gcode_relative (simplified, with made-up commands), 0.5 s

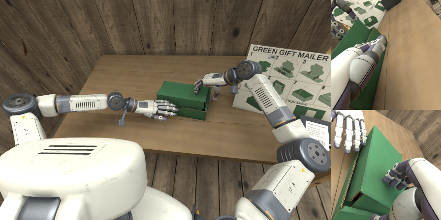R 608 -123 921, -3 21 -98, 25 95 20, 60, tips 15 9 124, 21 84 126, 4 84 125, -13 85 122, -27 84 111. L 489 79 837, 10 -30 -95, -28 91 -31, 28, tips 55 -104 74, 27 -141 100, 4 -153 102, -18 -145 97, -40 -122 86. Base. Camera 62 -140 1533, 56 23 -80, 25 -96 -10

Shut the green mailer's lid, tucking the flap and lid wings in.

T1 G91 G1 X-6.4 Y-0.6 Z-18.4 A0.0 B0.0 C0.0 S60.1
T1 M100 (index) -0.3 1.1 0.3
T2 G91 G1 X-30.1 Y37.5 Z14.6 A0.0 B0.0 C0.0 S29.1
T2 M100 (little) 1.1 -0.8 -0.9
